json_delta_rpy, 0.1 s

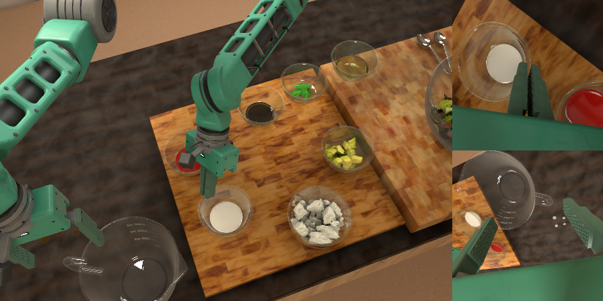R 422 -409 230, 11 9 -99, -7 -99 -10, 104. L 343 -155 57, 43 -29 -86, -87 -40 -30, 4. Camera 693 -210 862, -48 14 -87, 34 94 -3

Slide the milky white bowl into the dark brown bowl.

{"left": {"position": {"x": -0.2, "y": 0.1, "z": 4.6}, "grip": 0.00}}
